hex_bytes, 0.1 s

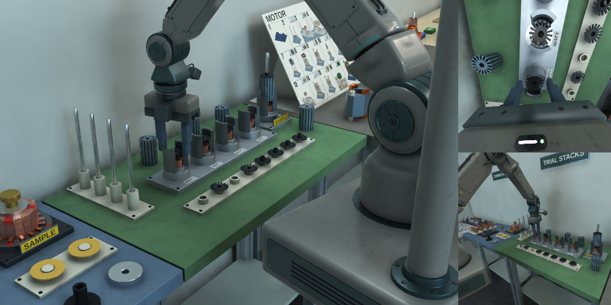R -128 546 1189, 0 100 0, 90 0 -44, 50. Camera 1407, -1 43 90, 100 1 0

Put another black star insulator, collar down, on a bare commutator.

8018147738008008008C0
